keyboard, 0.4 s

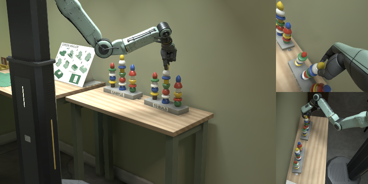R 168 477 2143, 0 100 0, 37 0 93, 11, tips 15 35 148, 21 76 150, 8 53 76, -13 51 68. Camera 738, 0 28 96, 100 0 0

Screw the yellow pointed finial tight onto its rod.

> e3 x11
